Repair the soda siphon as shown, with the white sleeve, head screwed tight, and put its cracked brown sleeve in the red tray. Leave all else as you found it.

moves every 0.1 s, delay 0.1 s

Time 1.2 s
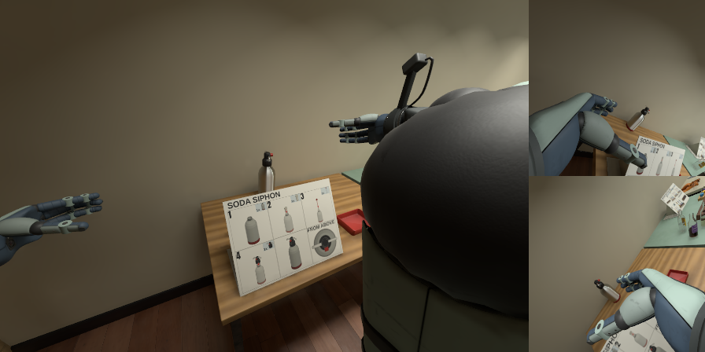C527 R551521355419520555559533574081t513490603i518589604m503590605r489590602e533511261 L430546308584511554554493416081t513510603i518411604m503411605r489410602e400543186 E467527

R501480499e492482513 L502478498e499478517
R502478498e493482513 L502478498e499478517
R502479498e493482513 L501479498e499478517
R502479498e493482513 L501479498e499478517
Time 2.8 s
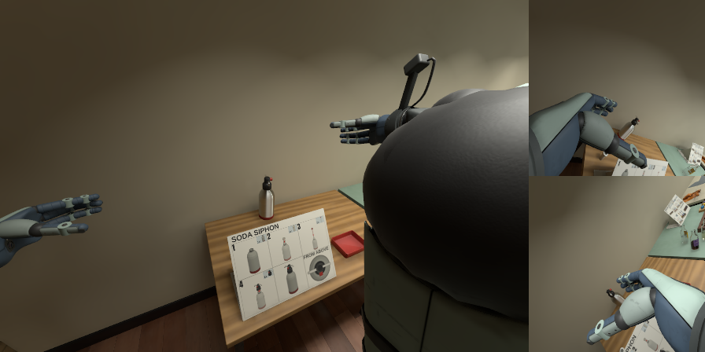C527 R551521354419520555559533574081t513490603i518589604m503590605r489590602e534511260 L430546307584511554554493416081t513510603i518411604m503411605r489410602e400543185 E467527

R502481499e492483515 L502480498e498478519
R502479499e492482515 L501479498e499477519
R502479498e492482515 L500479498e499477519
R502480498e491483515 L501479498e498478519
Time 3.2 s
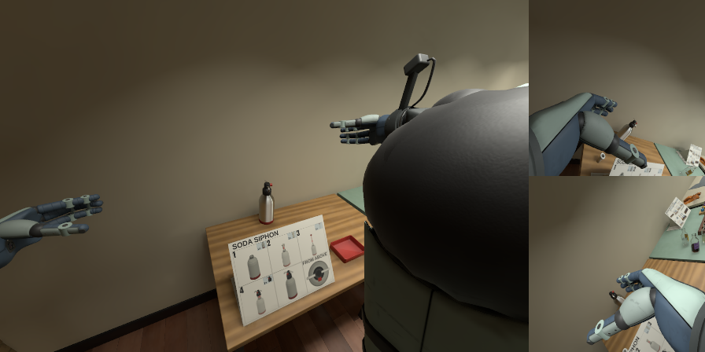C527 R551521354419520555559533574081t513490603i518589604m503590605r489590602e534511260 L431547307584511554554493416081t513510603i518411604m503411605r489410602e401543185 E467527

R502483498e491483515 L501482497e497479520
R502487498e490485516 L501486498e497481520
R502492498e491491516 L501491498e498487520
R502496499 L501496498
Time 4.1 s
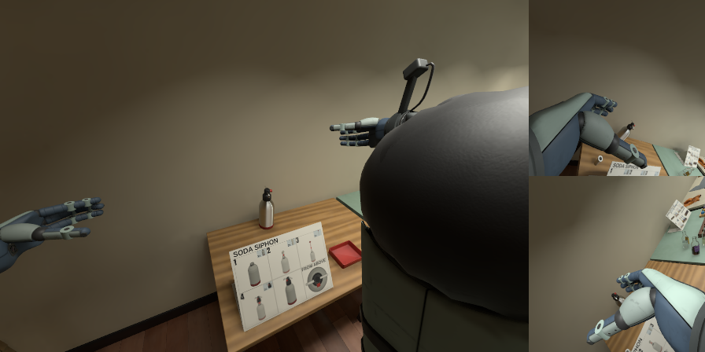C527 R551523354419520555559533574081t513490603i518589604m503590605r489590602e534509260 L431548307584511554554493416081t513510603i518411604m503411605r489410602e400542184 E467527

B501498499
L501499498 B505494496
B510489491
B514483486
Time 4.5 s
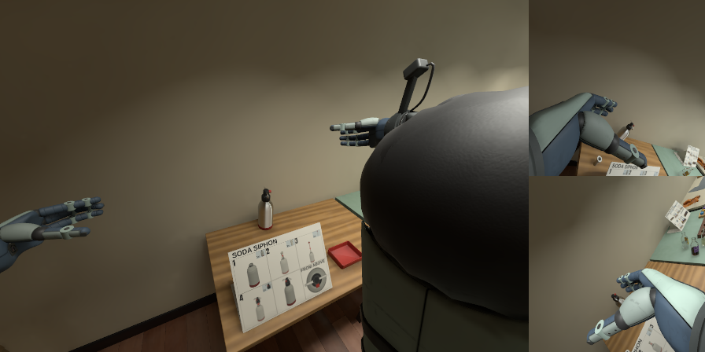C527 R551523354419520555559533574081t513490603i518589604m503590605r489590602e534510261 L431548307584510554554493416081t513510603i518411604m503411605r489410602e401542185 E467527

B518476482
B523470478
B527466475
B531461471
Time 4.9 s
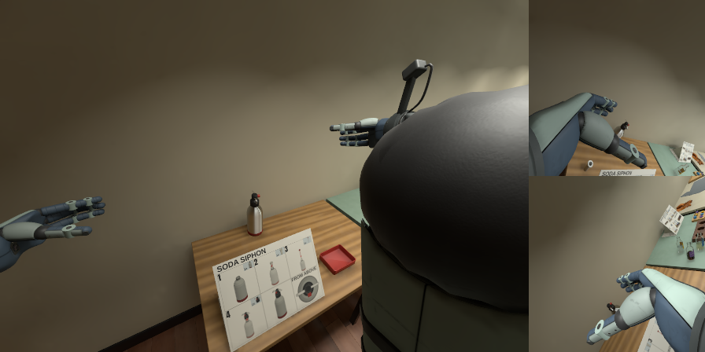C527 R551523355419520555559533574081t513490603i518589604m503590605r489590602e533510259 L431548308584511554554493416081t513510603i518411604m503411605r489410602e400542182 E467527

B534457468
B536453465
B539449462
B541446460
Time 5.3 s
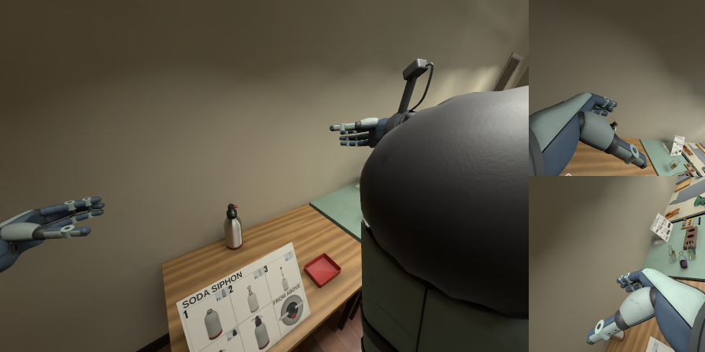C527 R551523354419520555559533574081t513490603i518589604m503590605r489590602e533510257 L431548307584510554554493416081t513510603i518411604m503411605r489410602e400542180 E467527

B542444459
B543443458
B544442457
B543442457
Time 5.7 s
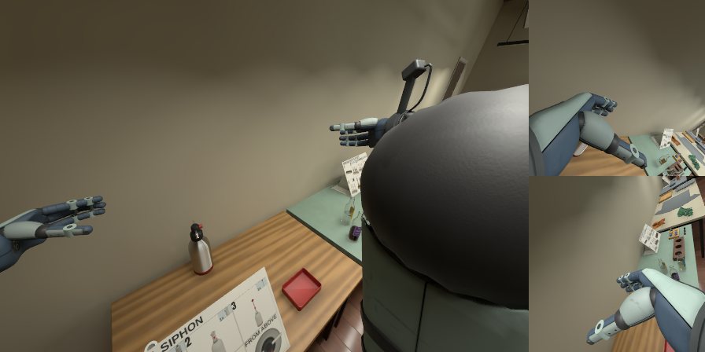C526 R551522356419519556559532574081t513490603i518589604m503590605r489590602e532509262 L431547309584510554554494416081t513510603i518411604m503411605r489410602e399542185 E467527

B543442456
B544443458
B543445460
B541448462
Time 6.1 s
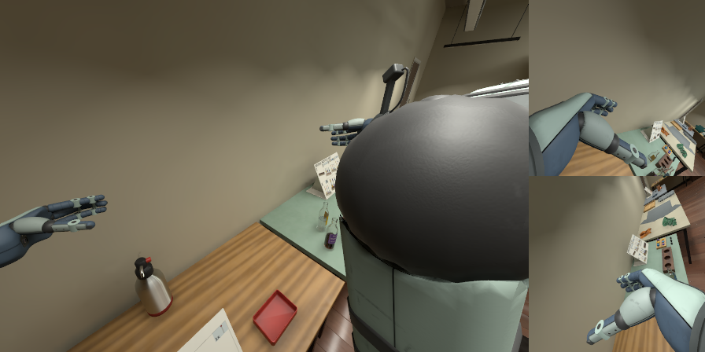C526 R547524360419520555559533574081t513490603i518589604m503590605r489590602e525510265 L426549313584511554555492417081t513510603i518411604m503411605r489410602e395542189 E467527

L503496491 B538451463
B535454465
B532458468
B529462472
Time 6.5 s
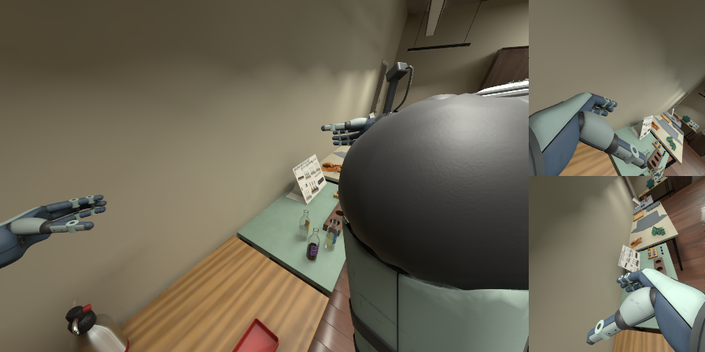C526 R548523359419520555559533574081t513490603i518589604m503590605r489590602e526510266 L427548312584511554555493416081t513510603i518411604m503411605r489410602e395542191 E467527

B526468476
B522473480
B517479484
B512484488
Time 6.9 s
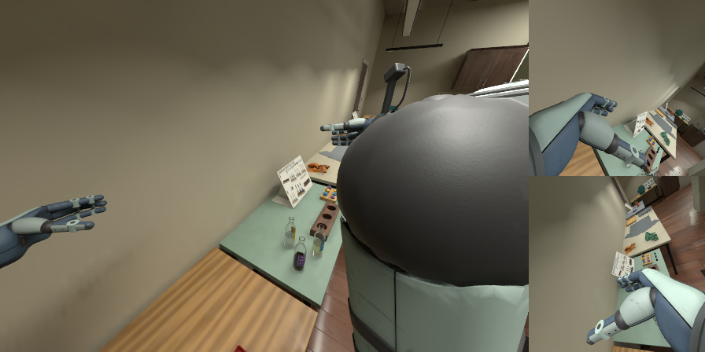C526 R547524360419520555559533574081t513490603i518589604m503590605r489590602e527510266 L427548313584511554555493417081t513510603i518411604m503411605r489410602e396542191 E467527

B508490493
hold
hold
hold
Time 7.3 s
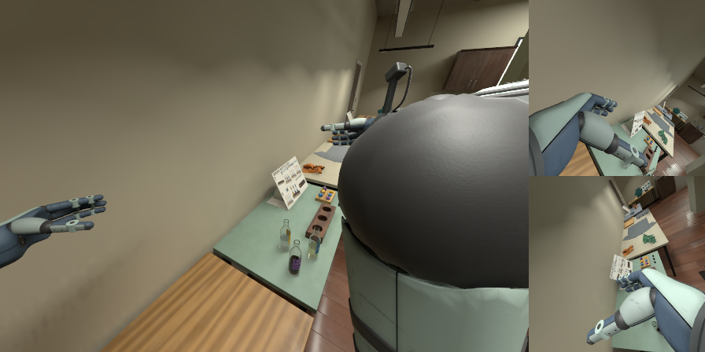C526 R547523360419520555559533574081t513490603i518589604m503590605r489590602e527510268 L427548313584511554555493417081t513510603i518411604m503411605r489410602e395542194 E467527

hold
hold
hold
hold
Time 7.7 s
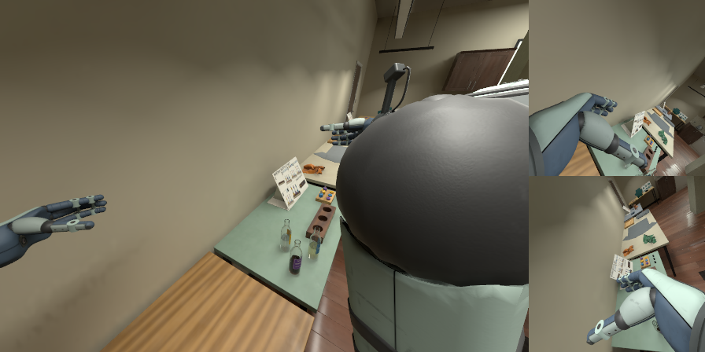C526 R547523360419520555559533574081t513490603i518589604m503590605r489590602e528511269 L427548313584510554555493416081t513510603i518411604m503411605r489410602e396542196 E467527

hold
hold
hold
E507503
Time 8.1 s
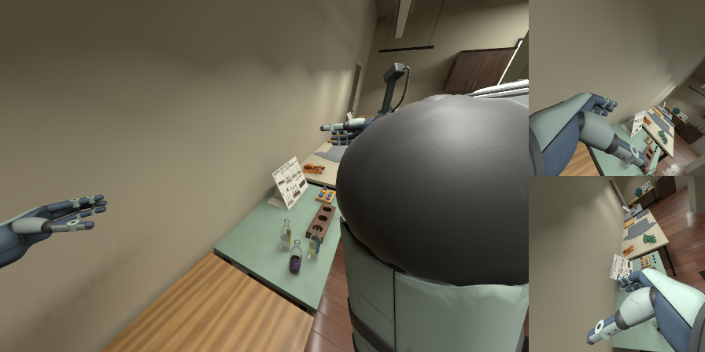C526 R547523360419520555559533574081t513490603i518589604m503590605r489590602e528511269 L427548313584511554555493417081t513510603i518411604m503411605r489410602e396542195 E467527

E527511
E557524
E590538
E619550
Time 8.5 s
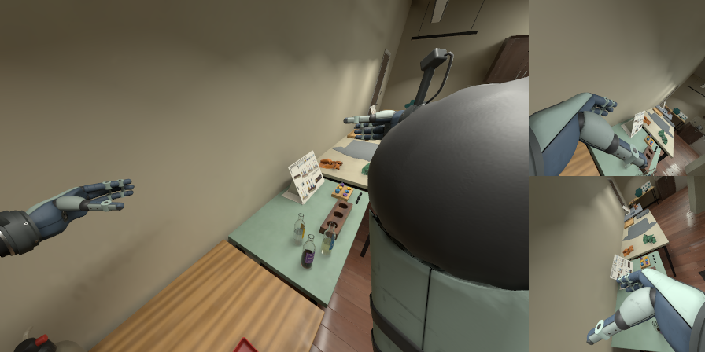C529 R565522353428520566568533565081t513490603i518589604m503590605r489590602e533509266 L439547323590511542543493410081t513510603i518411604m503411605r489410602e393541211 E475530

E640559
E651564
E652564
E640559
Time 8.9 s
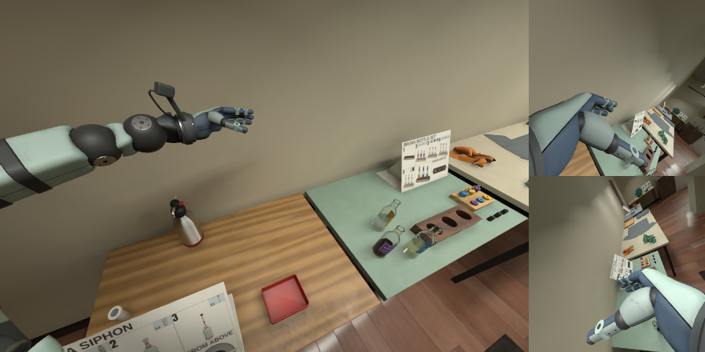C544 R625516302476520595593533516081t513490603i518589604m503590605r489590602e551504247 L504541346598511485486493401081t513510603i518411604m503411605r489410602e403535278 E508544

E619550
E588537
E553522
hold
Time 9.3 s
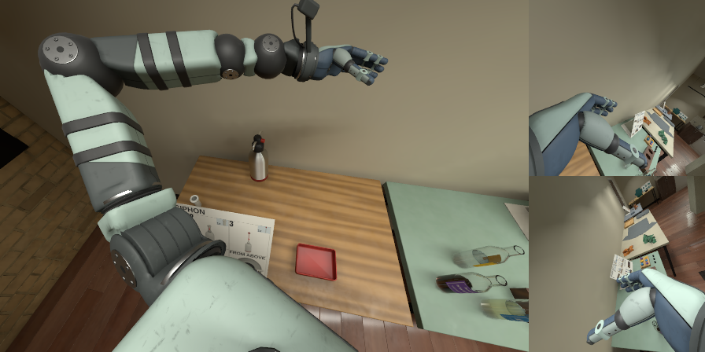C556 R645512240524520595590533471081t513490603i518589604m503590605r489590602e553500226 L559537336579511440441493420081t513510603i518411604m503411605r489410602e438531324 E537556

hold
hold
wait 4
Rt500497499i500504498m500501499
Rt500490495i500511494m500507496r500504498
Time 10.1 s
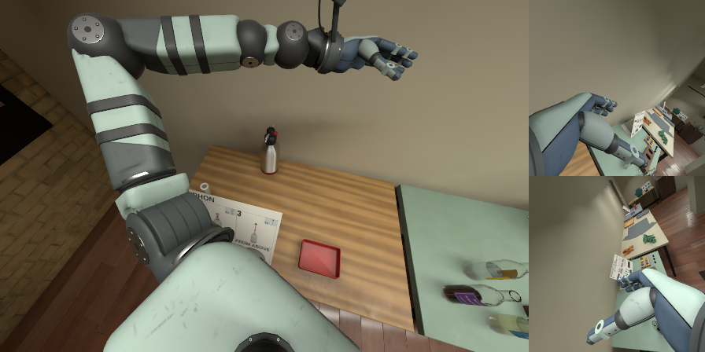C557 R645512232529520594588533466081t513490603i518589604m503590605r489590602e553499224 L565537334576511436436493423081t513510603i518411604m503411605r489410602e443531328 E540558

Rt499485491i500516490m500511493r500508495
Rt500484489i500520486m500517489r500516490
Rt500488490i500513490m500512491r500517488
Ri500509492m500510493r500512491
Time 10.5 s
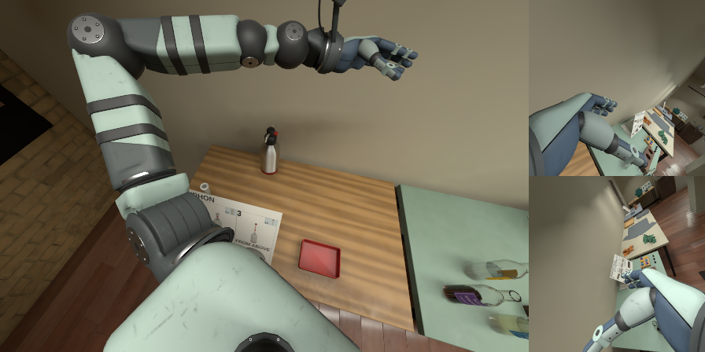C557 R645512232529520594588533466081t512473594i517605596m503604596r489602595e553499224 L565537334576511436436493423081t513510603i518411604m503411605r489410602e443531328 E540558

Ri500505495m500505496r500506495
Ri500505495
Ri500504495r500501499
R499503500500499500500i501504495 L499501500502501500500t500498501i500502501m500502500r500502500
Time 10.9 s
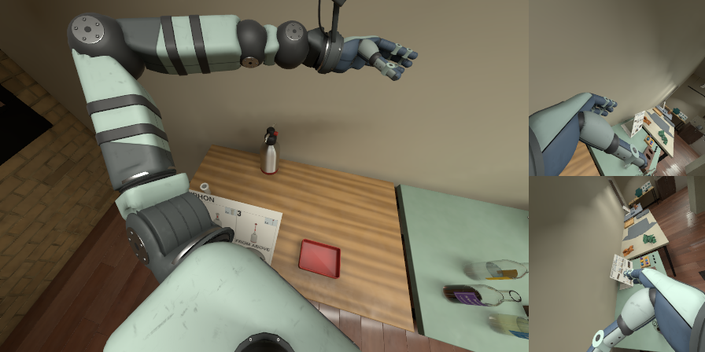C557 R645512232529520594588533466081t512469589i517609593m503610591r489611588e553499224 L565537334576511436436493423081t513510603i518411604m503411605r489410602e443531328 E540558

R498512502501496498500i501503496e500498495 L495508505508503502500t500495501i500503501
R497524505502493497500i501503496e502497489 L492514510513505503500t500501500i500501500m500501500r500501500
R495536508503489496500i500502497 L490517512516506503500t500499500i500501500m500501500r500501500
R494544511503487495500i500502497 L489518512517506504500t500501500i500499500
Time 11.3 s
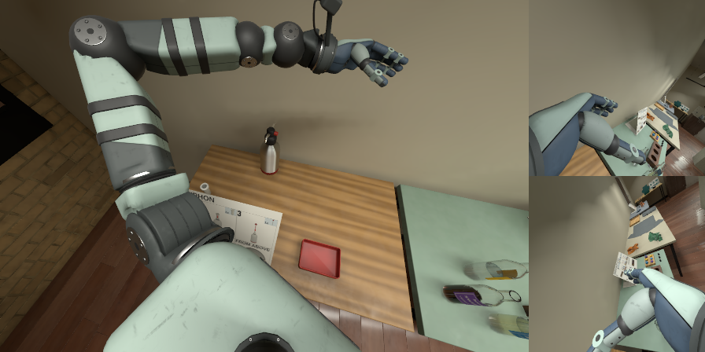C557 R645519234523518596591531473081t512469589i518610592m503611591r489611588e553499222 L563542337572521434433501426081t513508604i518413605m503412605r490412602e443531328 E540558

R494549511504486495500i500502497e524498475 L489519513518506504500
R492551512504486495500i500503496e529499466 L489519513518506505500
R491551512503486495500i500503496e536503464 L489520513517506505500
R490551512502486495500i500503496e543509464 L488520512517506505500
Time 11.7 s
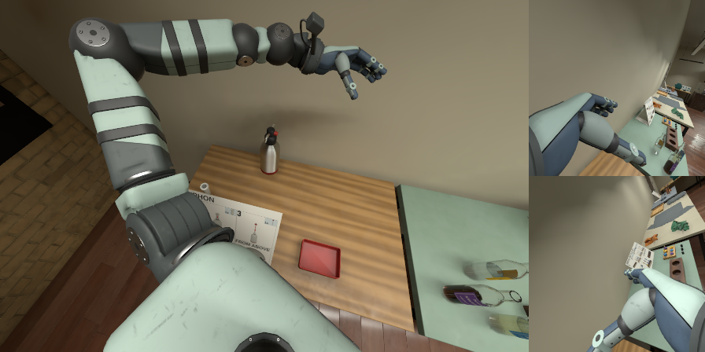C557 R641540240504511599597525494081t512469589i518610592m503611591r489611588e563498212 L558551343564543437426514434081t513508604i518412605m503413605r490412602e442532328 E540558

R489551513502486494500i500502497e547515462 L487521514517506505500
R489550513502487494500i500502497e548522459 L486521515517506506500
R488550514502488495500i500502497e550530465 L485522515516507506500
R487550515502488495500i500502497e550537471 L485522515516507506500
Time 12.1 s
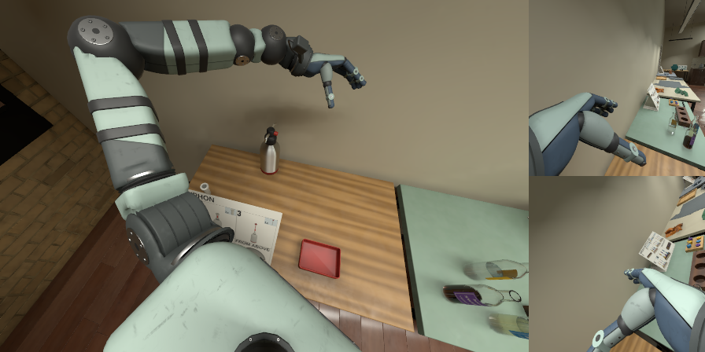C557 R636562247485508598598517514081t512469589i517610592m503611591r489611588e582504195 L552561350555562444419523446081t513508604i518413605m503413605r490412602e442532328 E540558

R486549516502488495500i501502497e546543471 L484524515516507507500
R486548517501488495500i501502497e542547477 L483524516517506507500
R485548518501489496500i500502497 L481524516517507507500
R484547520501489496500i500502496 L480524516516507507500
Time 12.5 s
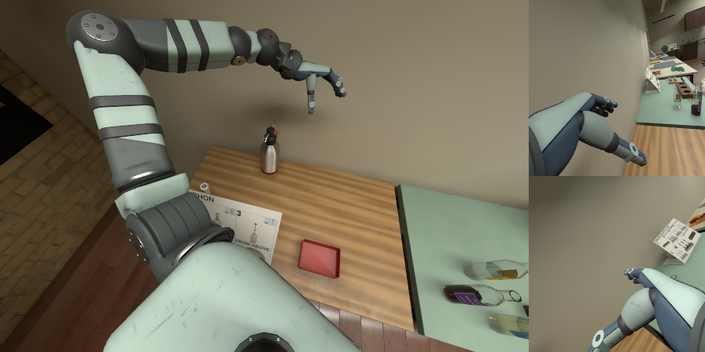C557 R629583254468507595595510531081t512469589i518610592m503611591r489611588e601522183 L545572357543579457412526461081t513508604i518413605m503413605r490412602e444530328 E540558

R483547521501490496500 L479526517515507507500
R482546523501490496500 L478527518515508508500
R481545524500490496500i500499500e521552504 L477527518515509508500
R481542524500491496500e517549510 L477527518514509508500
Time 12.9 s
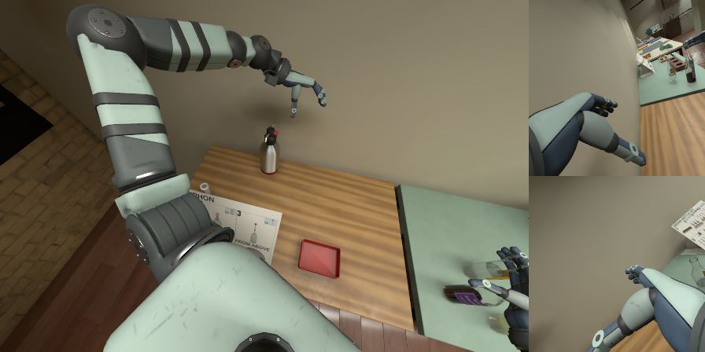C557 R622604264454507589589504545081t512469589i518612589m503611591r489611588e615544180 L535584365529591472405523477081t513508604i518413605m503413605r490412602e446528327 E540558

R481540525500491497500e513546512 L476527518513509508500
R482538526500492497500e511542520 L475527518512509508500
R480537528500492497500 L474529520512510508500
R478537531500492497500 L473530521511511509500
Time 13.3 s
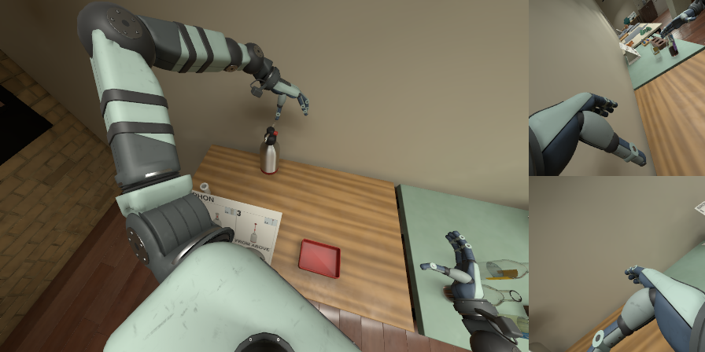C557 R614621275444510582583499556081t512469589i518610590m503611591r489611588e621564186 L525596373515598487401515494081t513508604i518413605m503413605r490412602e449528328 E540558

R476537534499492498500 L473530521509512509500
R475536535499493498500 L476527519507511508500
R474533535499493498500 L481521515505509505500
R474531536499494498500 L487514509503507503500
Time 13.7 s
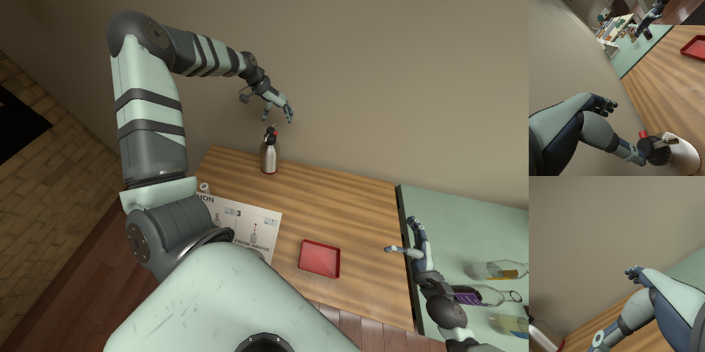C557 R604637289435512575575497566081t512469589i518610590m503611591r489611588e622578204 L514608382502600498401502511081t513508604i518413605m503413605r490412602e454531331 E540558

R473528537499494499500 L492506504502503502500
R472527537499494499500 L497501500501501501500
R471524538498495499500
R471522538497496499500
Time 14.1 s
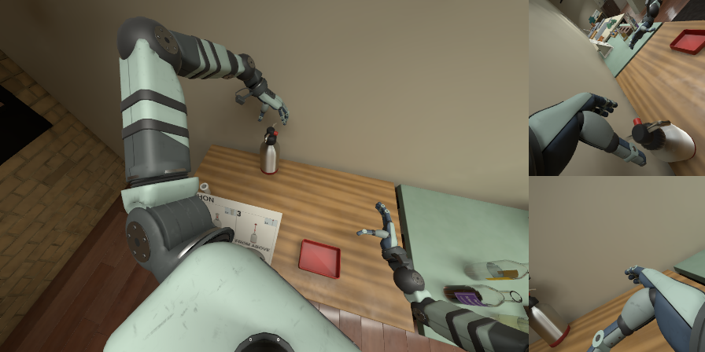C557 R592649305429515568569496573081t512469589i518610590m503611591r489611588e618591221 L511611384500600500401500516081t513508604i518413605m503413605r490412602e456533333 E540558

R472517535497497500500
R474513529498498500500
R480508522498498500500
R486505514
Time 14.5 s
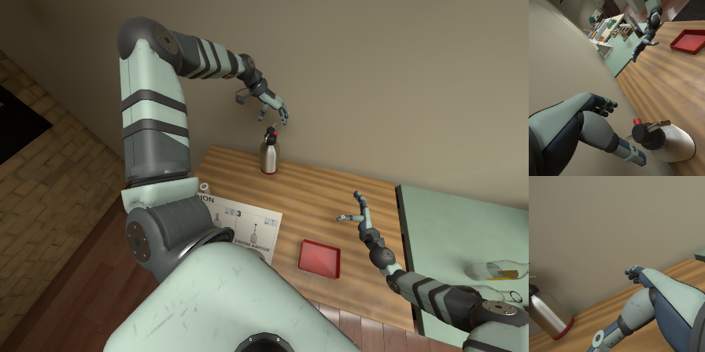C557 R581656319426517565565499576081t512469589i518610590m503611591r489611588e610598233 L512611384500600500401500516081t513508604i518413605m503413605r490412602e457533333 E540558

R492502506
hold
R500499499
hold
hold
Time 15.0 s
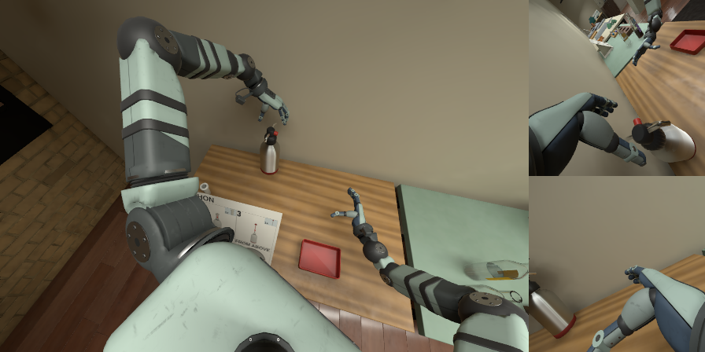C557 R578657322425518564565499576081t512469589i518610590m503611591r489611588e608599237 L512611384500600500401500516081t513508604i518413605m503413605r490412602e456533333 E540558

hold
R500499497 L500498497
hold
hold
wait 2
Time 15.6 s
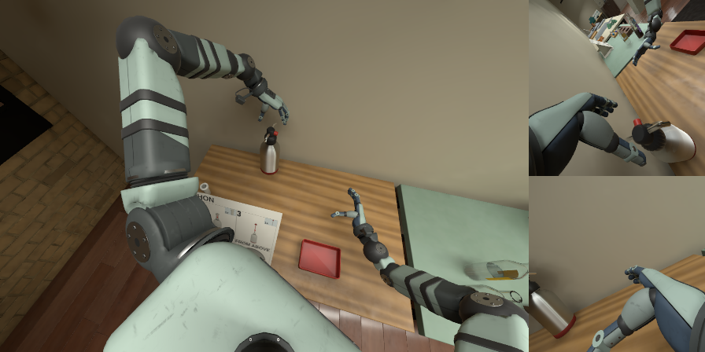C557 R578657322425518564565499576081t512469589i518610590m503611591r489611588e608599236 L512611384500600500401500516081t513508604i518413605m503413605r490412602e456533333 E540558

L498511499500498500500t500497500i500503500m500504500r500503500
L497523500500497500500t500495500i500505500m500505500r500505500
L497534499t500496501i500502501m500502500
L499538499500499500500t500485502i500508502m500505501
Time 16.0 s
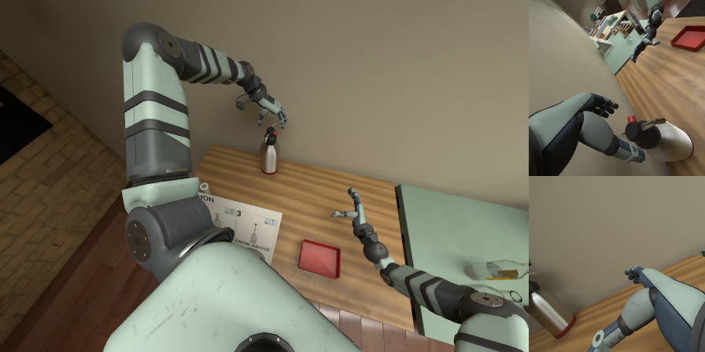C557 R578657322425518564565499576081t512469589i518610590m503611591r489611588e608599236 L511617385500600500401500513075t513504604i518417605m503416605r490416602e456535334 E540558

R500499499500500501500 L500534499t500499500i500502500m500501500
L500526499t500502499i500500499
L499519498i500493498
L499513497i500493497
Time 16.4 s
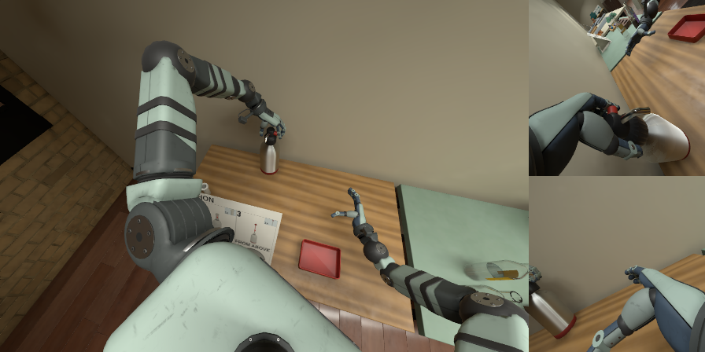C557 R578657322425517564565500576081t512469589i518610590m503611591r489611588e608599236 L511631385500600500401500513070t513501605i518420607m503418605r490417602e458543338 E540558

R499499498 L499507498i500494497
Li500495496
hold
Li500497496
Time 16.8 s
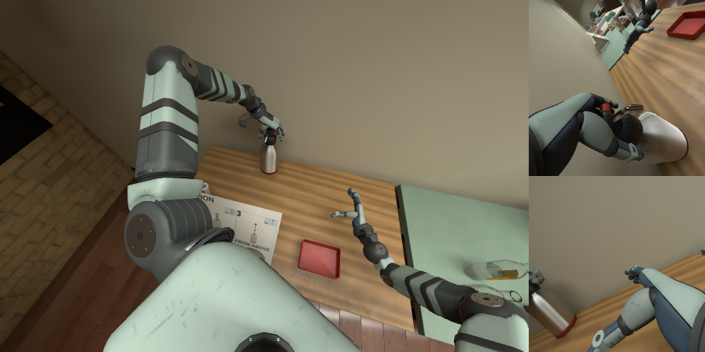C557 R578657322425517564565500576081t512469589i518610590m503611591r489611588e608599236 L511634385500600500401500512074t513503604i517415605m503418605r490417602e459545339 E540558

Lt500498500i500502500m500502500r500502500
Lt500494500i500508502m500505500r500505500
Lt500491500i500512503m500508500r500508500
Lt500489500i500513502m500510500r500510500
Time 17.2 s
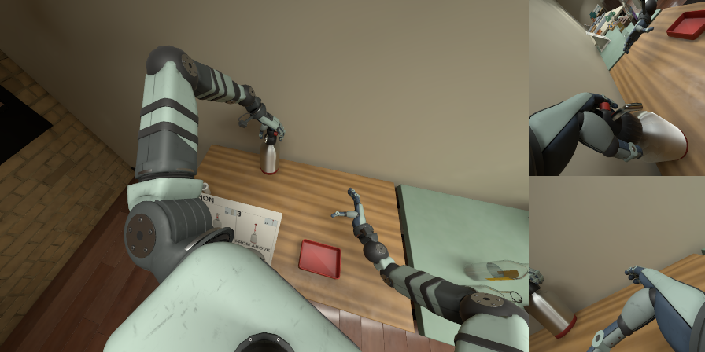C557 R578657322425517564565500576081t512469589i518610590m503611591r489611588e608599236 L511634384500600500401500513067t513499604i518419604m503421605r490421602e459545339 E540558

Lt500489500i500512501m500511500r500511500
Lt500489500i500511500m500511500r500511500
Lt500501500i500498500m500511500r500511500
Lt500494500i500501500m500501500r500503500
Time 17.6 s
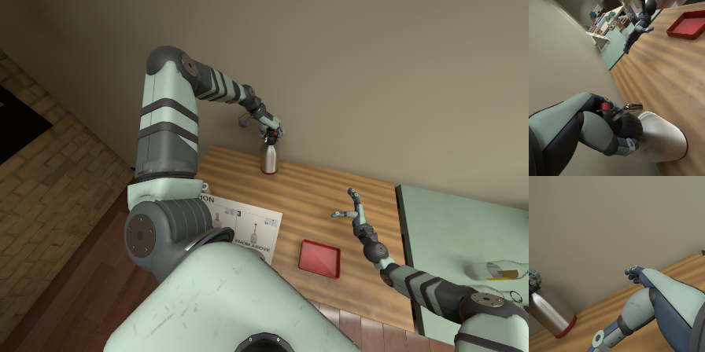C557 R578657322425517564565500576081t512469589i518610590m503611591r489611588e608599236 L511634384500600500401500513047t513492605i518432605m503432606r490434602e459545339 E540558

Lt501479497i500509499m500504499
Lt502465492i500519497m500507498
Lt502463490i499518497m500510497
L500496499t502463488i499520496m501513496r500501500
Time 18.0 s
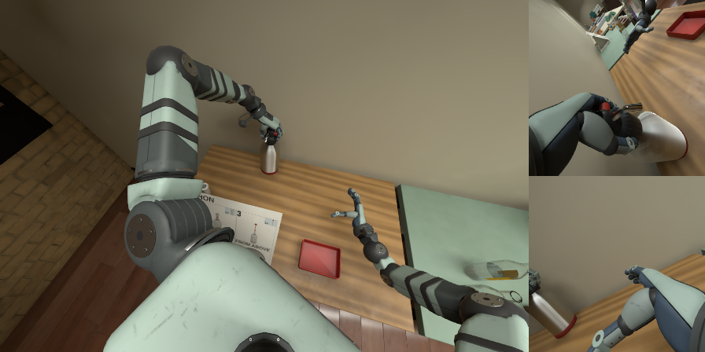C557 R578657322425517564565500576081t512469589i518610590m503611591r489611588e608599236 L511634384500600500401500512044t514489605i518433605m503432606r490436602e459545339 E540558

L501493499m501514496r500503500
L501490499
L501488498
L500487497r500505499
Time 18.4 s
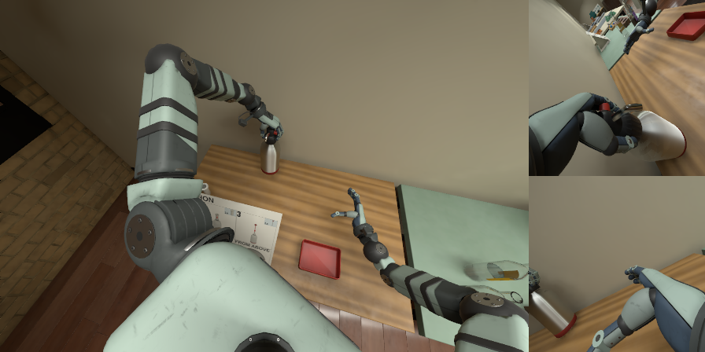C557 R578657321425517564565500576081t512469589i518610590m503611591r489611588e608599235 L510632384500600500401500513044t513489605i518433605m503432605r489437602e459544338 E540558

L500485497
hold
hold
hold
